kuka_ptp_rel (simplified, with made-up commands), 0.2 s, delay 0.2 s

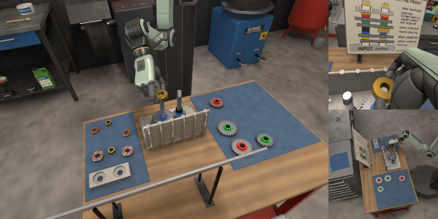R joints 5 2 122 22 -87 9, 553 79 191, -1 40 -92, 100 0 -1, 28, tips 21 24 131, 22 89 132, 8 54 76, -14 52 68. Torso joints 708. Base. Camera 1082 241 666, -68 -20 -70, -23 97 -6

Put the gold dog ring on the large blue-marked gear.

PTP_REL {A1 0.09, A2 -0.53, A3 -1.28, A4 0.26, A5 1.54, A6 -0.70}
GRIP(13.2)
